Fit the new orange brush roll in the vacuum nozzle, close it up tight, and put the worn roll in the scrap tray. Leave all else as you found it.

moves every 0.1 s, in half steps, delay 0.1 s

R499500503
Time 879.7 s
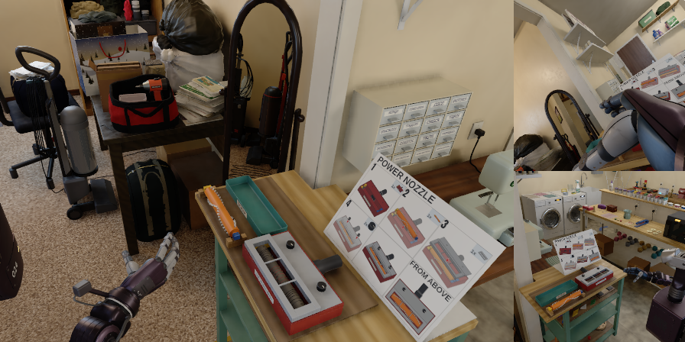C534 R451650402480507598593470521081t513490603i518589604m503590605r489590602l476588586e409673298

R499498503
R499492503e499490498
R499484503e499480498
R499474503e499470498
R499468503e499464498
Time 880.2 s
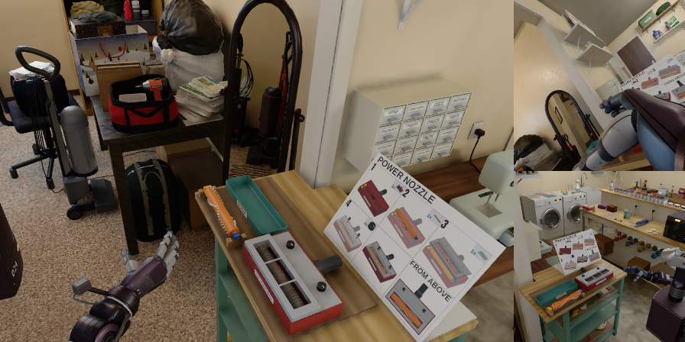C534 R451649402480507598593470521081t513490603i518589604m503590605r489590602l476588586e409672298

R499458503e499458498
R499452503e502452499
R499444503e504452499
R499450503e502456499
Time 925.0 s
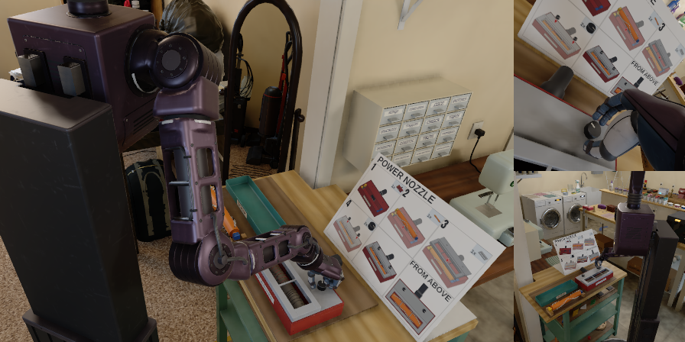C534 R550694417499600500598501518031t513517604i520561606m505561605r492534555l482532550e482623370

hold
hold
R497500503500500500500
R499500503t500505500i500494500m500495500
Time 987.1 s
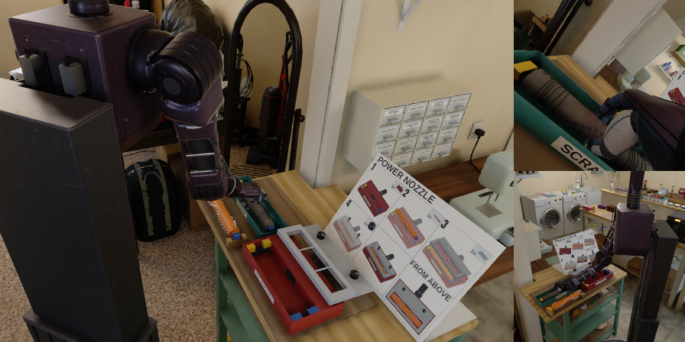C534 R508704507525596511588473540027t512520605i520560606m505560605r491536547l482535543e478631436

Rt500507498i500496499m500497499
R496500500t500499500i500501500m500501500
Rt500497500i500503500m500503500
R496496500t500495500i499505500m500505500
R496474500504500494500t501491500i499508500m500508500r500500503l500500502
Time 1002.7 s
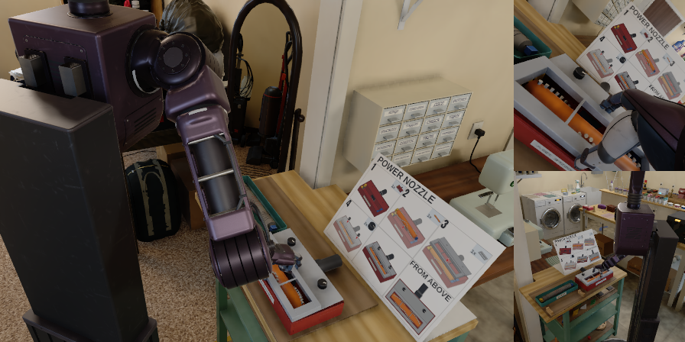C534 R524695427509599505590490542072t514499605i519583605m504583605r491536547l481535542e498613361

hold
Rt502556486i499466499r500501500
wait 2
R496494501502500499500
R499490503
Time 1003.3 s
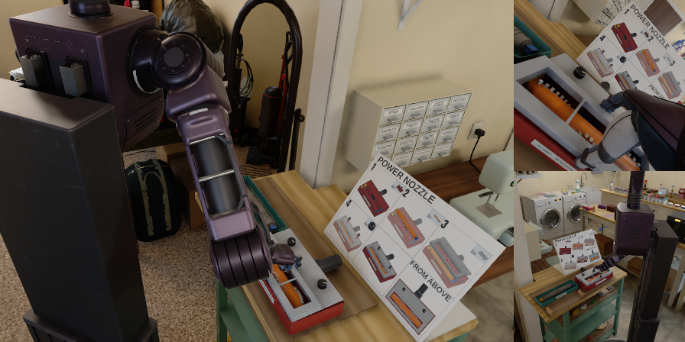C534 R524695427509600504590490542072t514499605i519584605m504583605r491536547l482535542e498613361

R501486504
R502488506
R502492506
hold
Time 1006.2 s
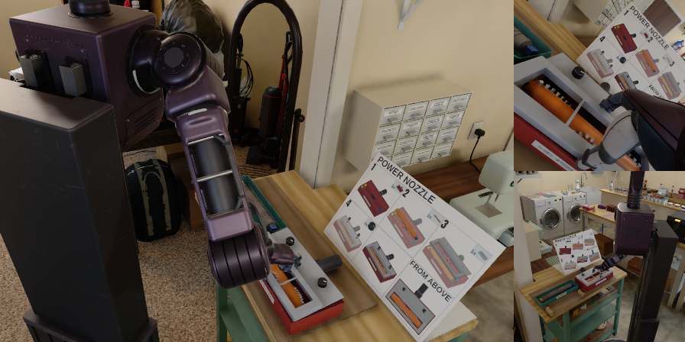C534 R524695428509599505590490542072t512499605i520583605m505584605r491536547l482535542e498613361

R501488504
R502488506501500497500e511496500
hold
hold
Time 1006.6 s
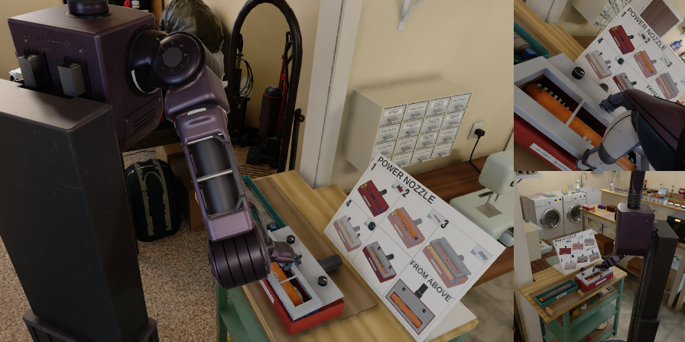C534 R524693428510599505590489541072t512499605i520583605m505583605r491536547l482535542e498612361

R499498503
hold
hold
R499502503498500501500t505556486m500468495
R497506503498502501500
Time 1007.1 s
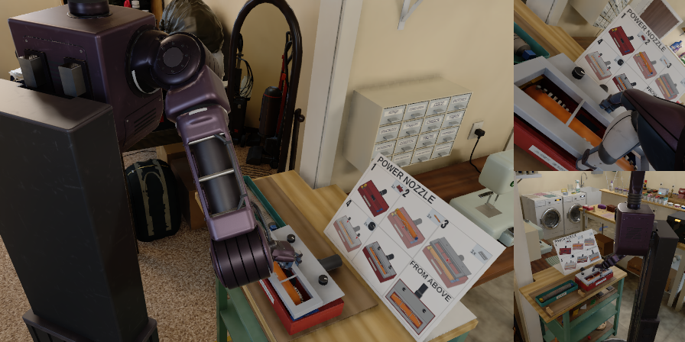C534 R524693428510599505590489541072t512499605i520583605m505583605r491536547l482535542e499612361

R497506503
R498504501
R501502497
R503502492
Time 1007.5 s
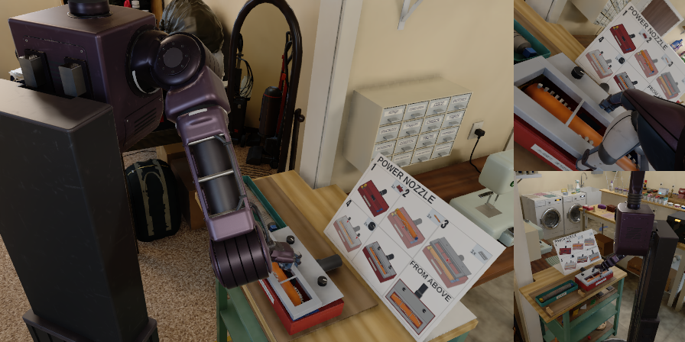C534 R524694428509599504591490541072t512499605i520583605m506583605r491536547l482535542e498613362

R500502496t506556486
R498502501
R492500501
R490498502
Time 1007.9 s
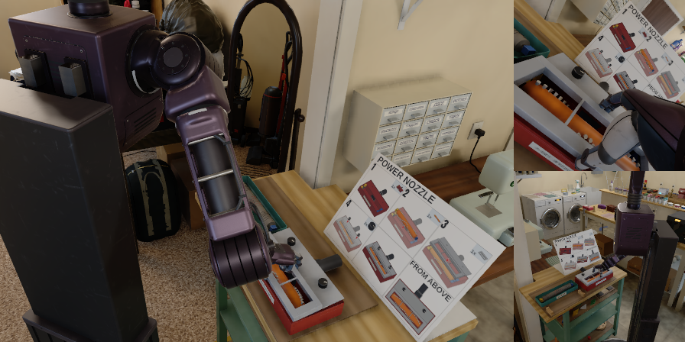C534 R524695428510599504591489541072t513499605i521583605m506583605r491536547l482535542e498613361

hold
R494500502498500501500
hold
hold
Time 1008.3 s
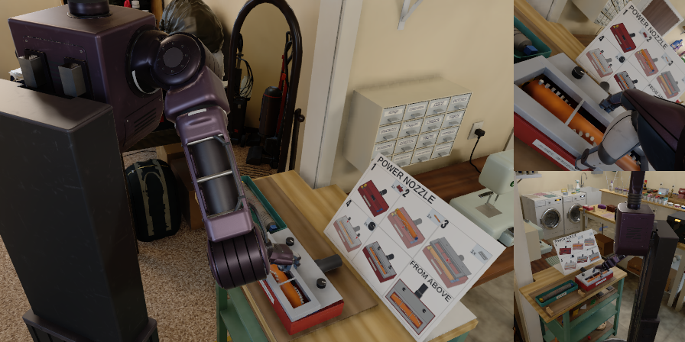C534 R523695427509599504591490541072t513499605i520583605m506583605r491536547l482535542e498613361

R496498501
hold
hold
R497500503500500504500
R499500503498500507500
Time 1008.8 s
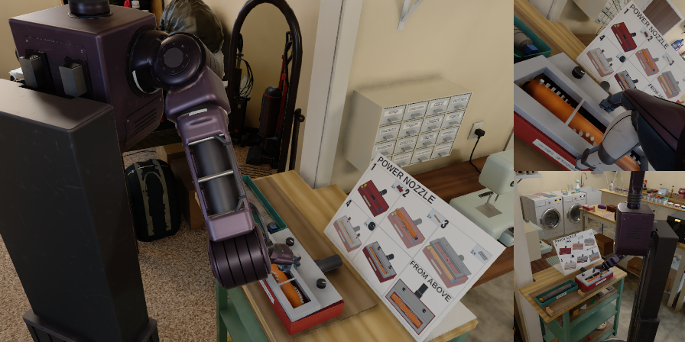C534 R523695427509600504591490541072t513499605i520583605m506583605r491536547l482535542e498613361

R499502503497500508500
R499502503497500508500
R499502503497500508500
R499502503496500506500
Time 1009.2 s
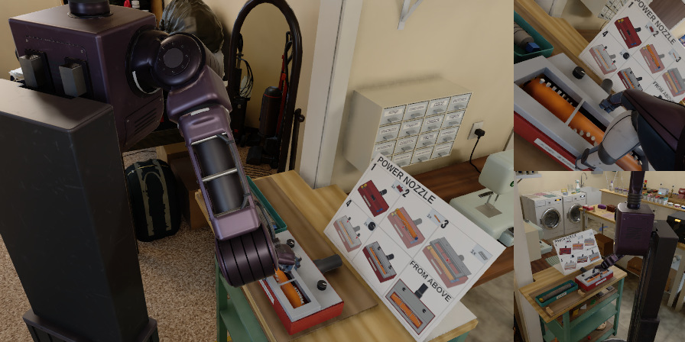C534 R524695428503600502591496541072t513499605i520583605m506583605r491536547l482535542e501612362

R500502504497500503500
R501502504499502503500
hold
Rt506556486
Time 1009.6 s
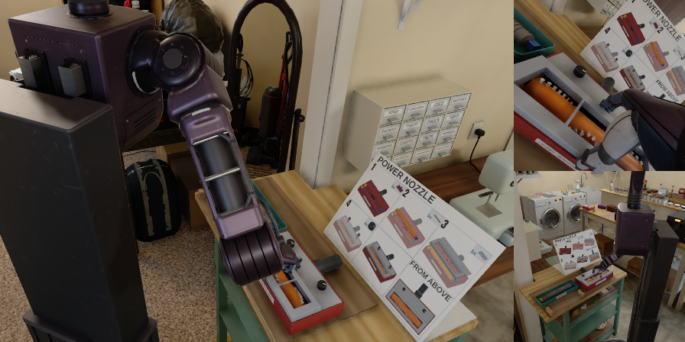C534 R524696428500600500591500541072t513499605i520583605m506583605r491536547l482535542e503612363

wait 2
R499502503498500501500t503530499i498483501m499483499
Rt499500500i499500500m500500501
Rt500498500i500502500m500502500
Rt500497500i500503500m500504500
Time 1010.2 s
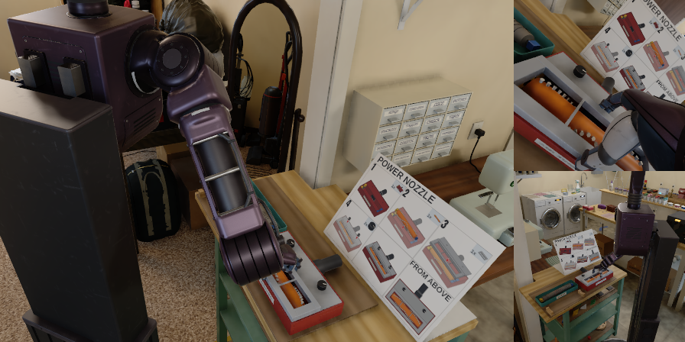C534 R524696428500600500591500541074t513497605i520584605m506584606r491536547l482535542e503612363

Rt500496499i500505499m500505499r500500501l500500501
R499496503t500495499i500504499m500505500r500497503l501498504
R499476503r500499504l500499503
R501456502i500501500m500501500r500499506l501498505
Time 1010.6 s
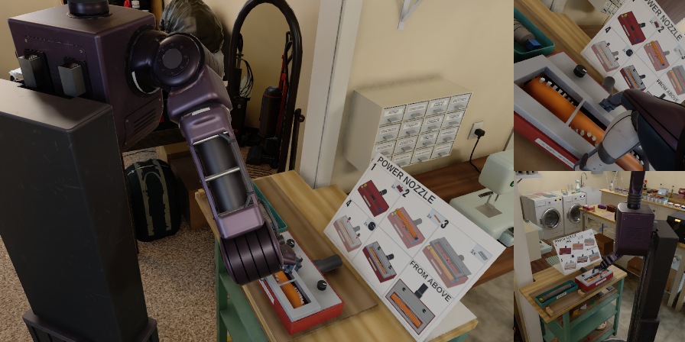C534 R524696428500600500591500541081t512492604i520589604m506589605r491536548l482535544e503612363

R498464501i500499501r500499505
R499484503r500499504l500500502
R499498503r500500502l500500501
Rl500500502
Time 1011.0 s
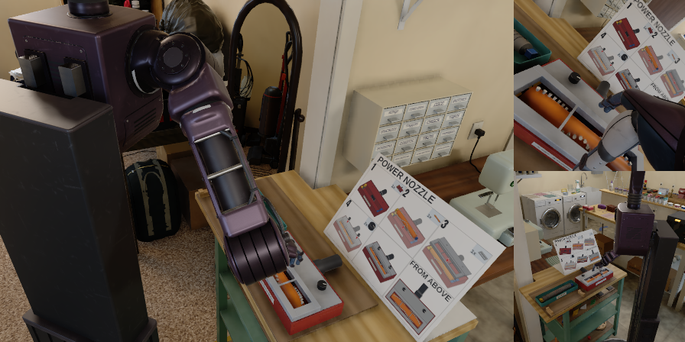C534 R524690428500600500591500541081t512490603i520589604m506590605r491534554l482533548e504609361

Rr500500501l500500501
R500492504500484500500t500511501i500485501m500488500l501500501
R502480510500456500500e559456496
R504478516500426500500t500513501i500487500m500488500e589434503
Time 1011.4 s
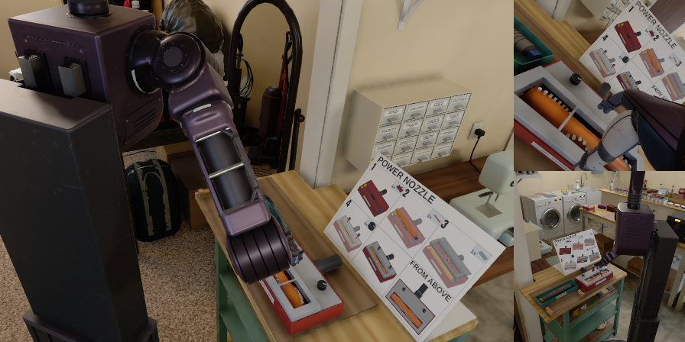C534 R524689428500600500588500547074t512495605i520580606m506584605r491534555l482533550e505609361

R507488519501402502500t500511500i500496500m500488500e602426518
R508498520501392502500t500504500i500495500m500495500e598430535
R507498523500384500500t500505500m500495500
R505498524500384500500t500504500i500498500
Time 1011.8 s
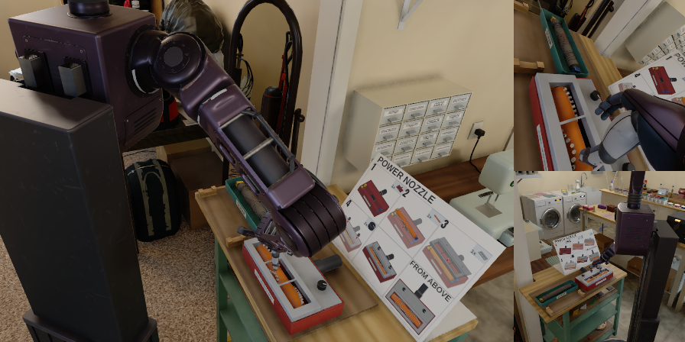C534 R525687432500600500542500591053t512506605i520571605m506572605r491534556l482533550e523596364

R505500524500382500500t501523497i499491499m499489498r500500498l500500499
R505500524499384503500t501507500i500496500m499496500r500500499l499500500
R509498522498388501500t502524494i499487498m499487497r500500498l500500499
R510496520500388500500t500490501i501504501m500504501r500500501l500500501e534498575
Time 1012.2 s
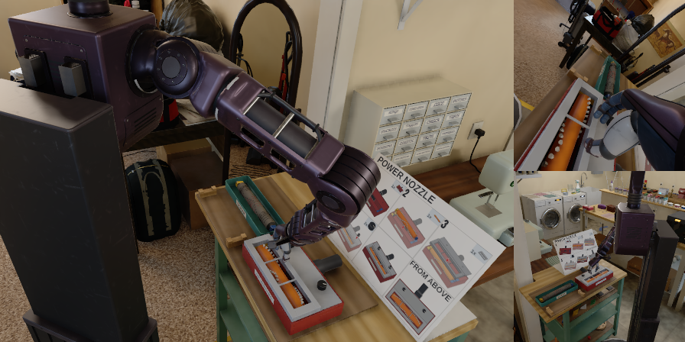C534 R526687436500600500466500594032t513520604i520564605m505565605r492534554l482533549e538588378

R507498519500386500500
R505500517498386501500
R506500521497384499500
R507500523497384499500i500501499
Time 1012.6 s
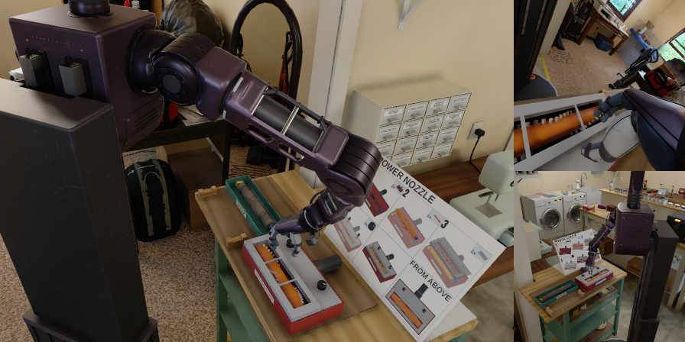C534 R528687439500600501410499544044t513512605i520568606m505568605r492534555l482533550e542589391

R507500523497384499500
R507500523498384501500
R505500524498386501500e493518591
R503500525499384498500e499500601
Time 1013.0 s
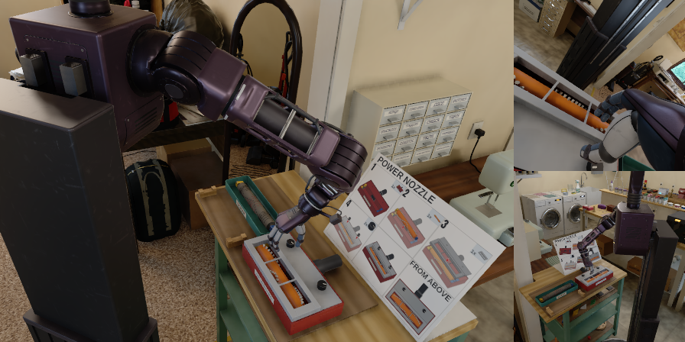C534 R530687443499600501405500468046t513510605i520569605m505569605r492534555l482533550e541596406

R506500526499384498500e501482605
R506500526499382498500e498472604
R507498523499384498500e495466601
R507498523499384498500e489466592
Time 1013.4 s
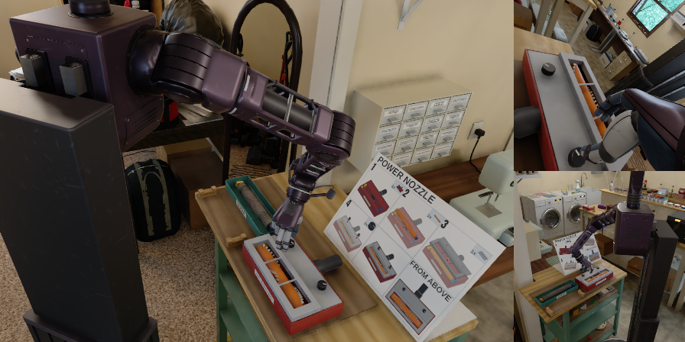C534 R531687447500600500455500411046t513510605i520569605m505569605r492534555l482533550e541594425

R506498521499382498500e487476570
R506500521500384500500e487486548
R504500520500384500500
R504500520500394500500
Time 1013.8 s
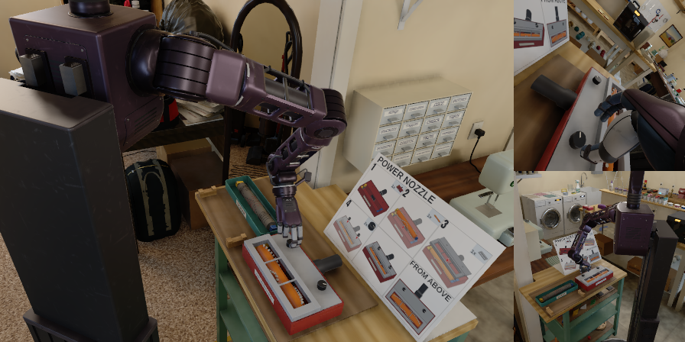C534 R533687451500600500531500405046t513510605i520569605m505569605r492534555l482533550e539589439

R500504517499412498500
R501506513499438498500
R498504507500468500500
hold
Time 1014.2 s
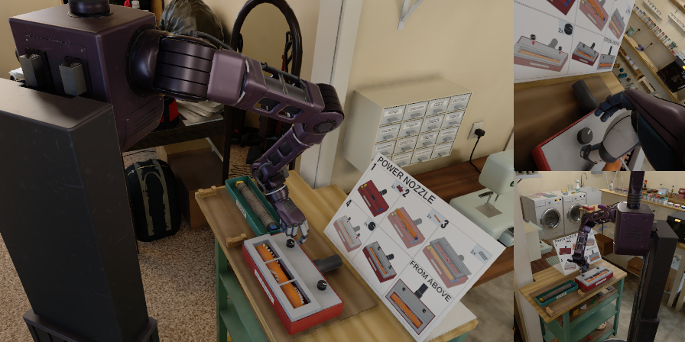C534 R534688454500600500576500435046t513510605i520569605m505569605r492534555l482533550e538589443

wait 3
R497500499
R497500497
R497498497
hold
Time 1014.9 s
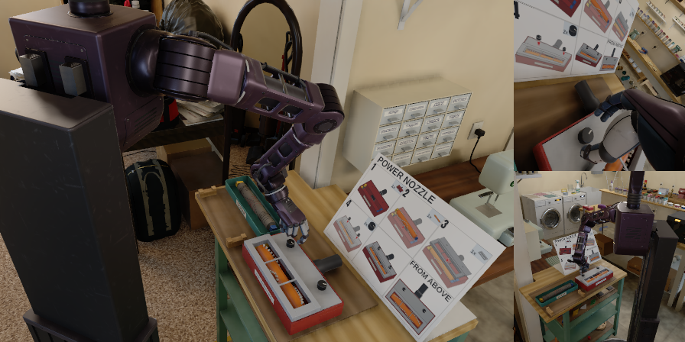C534 R534688454500600500577500436046t513510605i520569605m505569605r492534555l482533550e538588443

hold
hold
R497512499t500511500i500489501m500489500
R497522499t500512500i500488501m500488500
R497528497t500512500i500488500m500488500
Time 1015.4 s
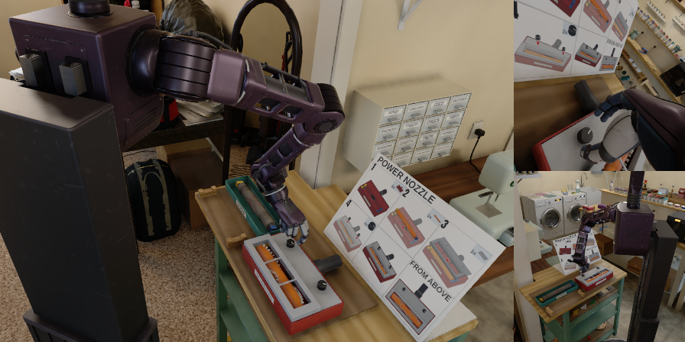C534 R534689454500600500577500436042t513512605i520567605m505567606r492534555l482533550e537589443

R497526499t500507499i499496499m500496499
R497520499t502523492i498488496m500489495r500500498l500500498
R498512501t500506498i499495499m500496499r500500499l501500500
R499506498t500506498l501500499
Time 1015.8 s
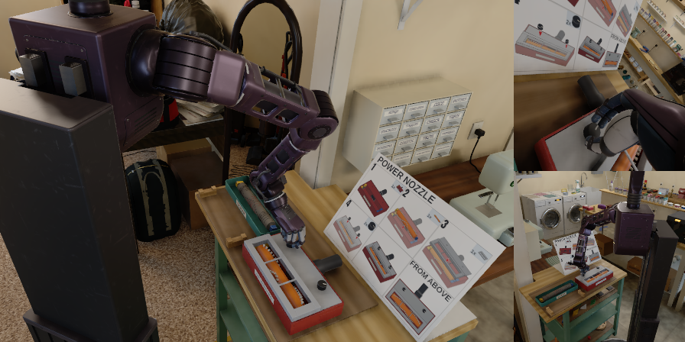C534 R533694454499600500577500436018t513524604i520555605m505555604r492534555l482533550e535593444

R501504497500502500500t501507498i500495499m500496499r500500499
R499504498500504500500t501509498l500500498
R499504498500510500500t501511498m500496499
R497504499500524500500t501512497m500496499r500501499
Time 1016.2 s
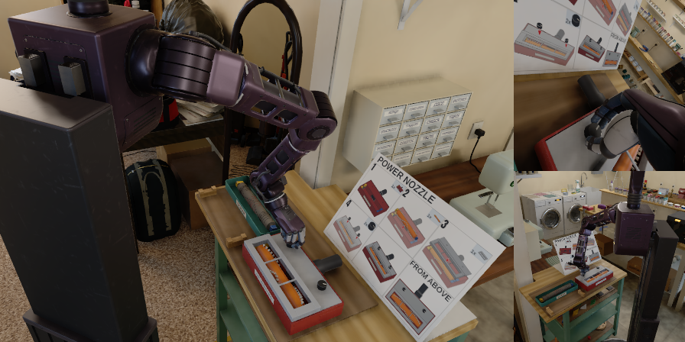C534 R534694454500600500576500435018t513523604i520554605m505554604r492534554l482533549e535593443

R499502498500542500500t502513497i499495499m500495499r500501499
R499504498499572498500t502514496i499494498m500494498
R499504498499602498500t503516495i498492498m500493497r500500499l500501499
R499504498500618500500t503517495m500492497
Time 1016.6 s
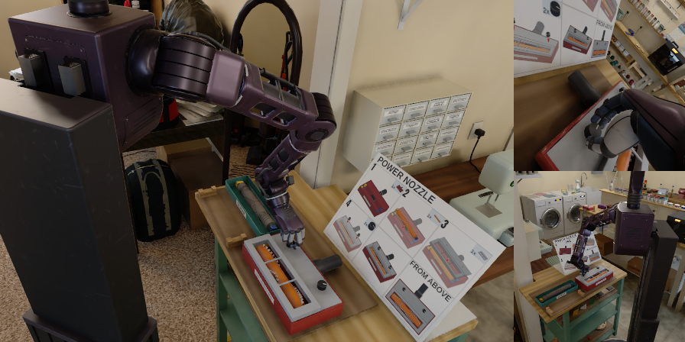C534 R534694454500600500556500417017t512524604i520553605m505554605r492535553l482533548e535594443

R499504498500624500500t504518494i498492498r500500499
R499502498500622500500t504519494i499491497r500500499
R499502498500624500500t504520493m499491497l500500499
R499504498501622502500t505521493i498490497r500500499
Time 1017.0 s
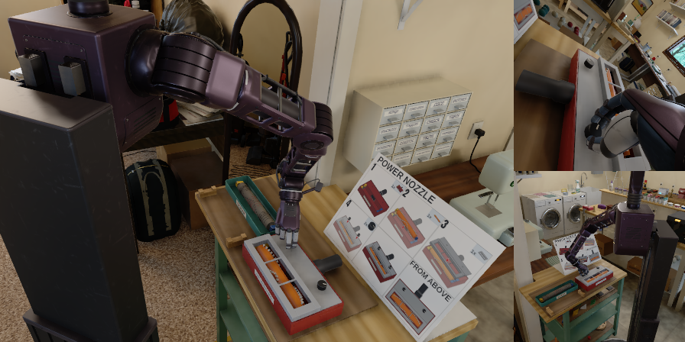C534 R534694454500600500478500402017t512524604i520553605m506554605r492534552l482534547e534598439

R499504498500622500500t505522492i498489497m499490496r500501498
R497504499500624500500t505523491i498489496m500489495l501500499
R497504499500624500500t504524491i498488496
R499504498500624500500t504525490i497487495m500489495r500500499
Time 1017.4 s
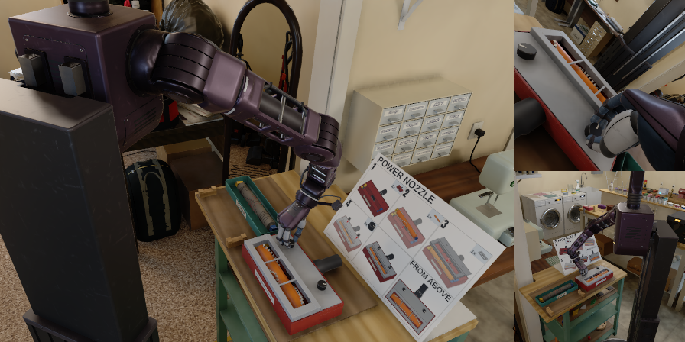C534 R534694454500600500414500450016t513525604i521553605m505553604r492535550l482534546e536600431

R499504498500622500500t504526489m499488495l500501499
R499504498500622500500t505527489i497486495r500500499
R497502499502624499500t505528488m500487495r500501498l500501499
R498502501502624499500l500500499
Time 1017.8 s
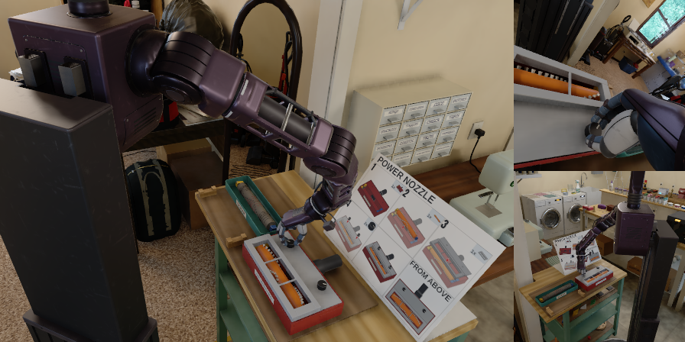C534 R534694454500600500404500529016t513525604i520553605m504553604r492535549l482535544e541598415

R498504501500622500500t503526489m500488495l500500499
R498504501501624502500t503524490i498487495m499489495
R498504501501622502500t502522492i499488496m499490496
R498504501500622500500t502521493m500492497
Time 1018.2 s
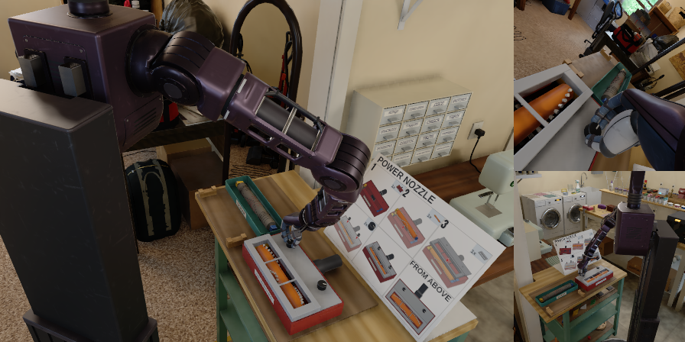C534 R534694454500600500458500591016t514525604i519553605m504553604r492536547l482535543e542595399

R498504501498622501500i499489497
R500504500500624500500t502520493i498490497
R500504500500624500500t502518494m501493497e434566470
R500504500499624498500t502517494i498491497
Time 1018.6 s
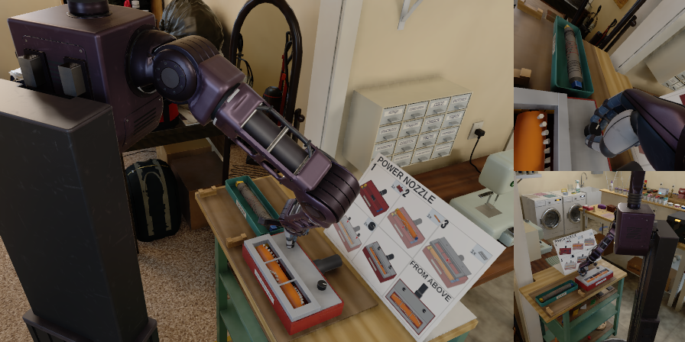C534 R533694454499600500537500593016t513524604i521553605m504553605r492536547l482535543e533602386

R500504500499620498500t501516495
R500504500499608498500t501517495e431570521
R497504499500590500500t502521493i498490497m499492497
R498504501500554500500t502522492i498489496
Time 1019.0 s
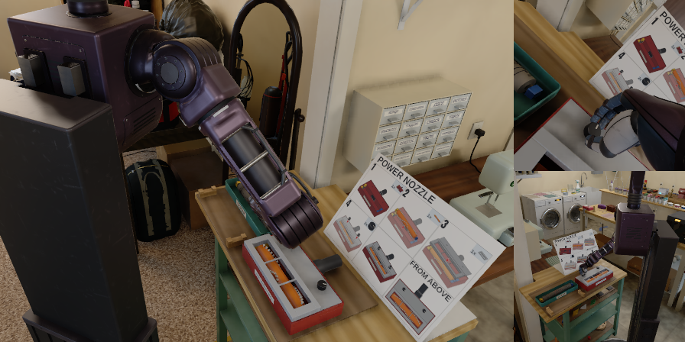C534 R534694454500600500592500538017t514524604i521553605m506553605r492536547l482535543e520616386

R498504501499524498500t502522492m499491496
Rt502522492i498488496
Rt502523491m500490496
Rt502524491i497487496
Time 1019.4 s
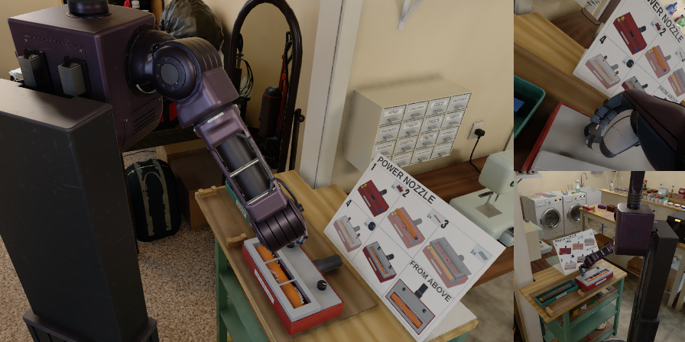C534 R533694454500600500599500515016t513524604i521553605m505553604r492536547l482535543e515620389

R500504500498498501500t501512496i498494498m500495498
R500504500500494500500t500499500i500499500m499500500
R500504500500480500500t500498500i500502500m500502500
R499502498500462500500t500496500i500504500m500504500
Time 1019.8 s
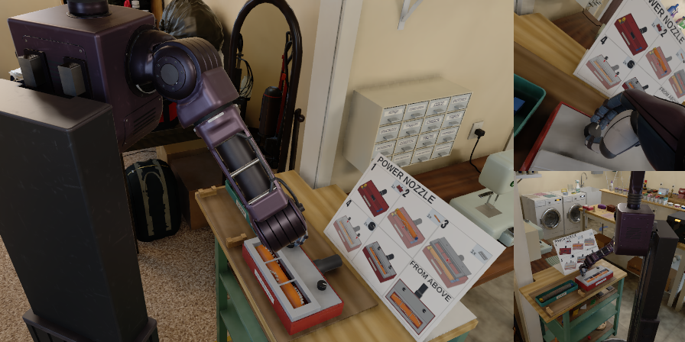C534 R534694454500600500598500517018t514523604i521554605m504554605r492536547l482535543e515620389

R500502500500434500500t499495500i500507500m500507500r500500501l500500501
R501500502500406500500t499495500i500507499m500506500r500499504l500499503e565438479
R499498503500388500500t499497501i499504500r500499503
R498498501500380500500t500499500i499501500r500498505l501498503
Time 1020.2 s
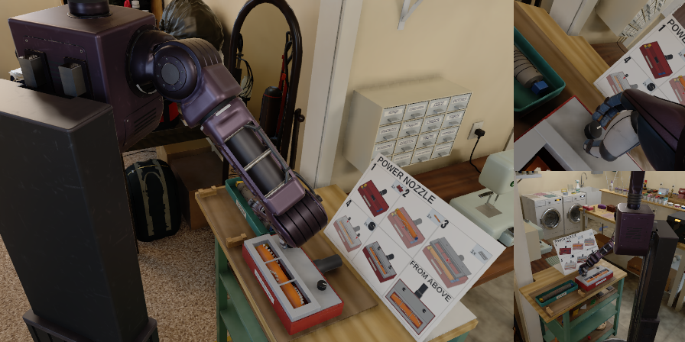C534 R534695454501600500578500562030t513518604i521561605m504560605r492535550l482534545e523613385

R496498501501378502500r500499504l501499503
R497498503501378502500m501500501r500499504l501499502
R498498505501380502500
R500496504501378502500l500500501
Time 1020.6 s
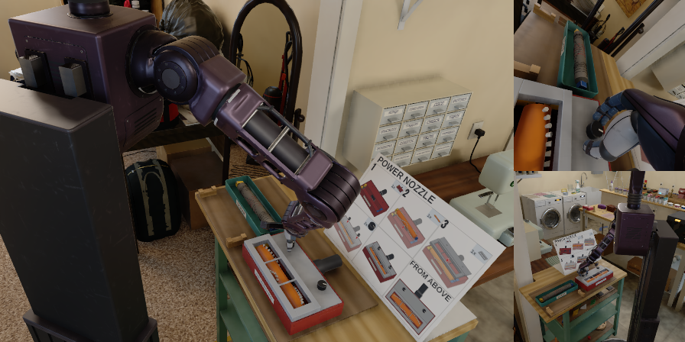C534 R533695454501600500508500600031t513517604i520561605m505561605r492534554l482533548e535601388

R503496501501380502500l500500501e535470583
R504496499498380501500l500500501
R499498496497378499500l500500501
R498498501497378499500
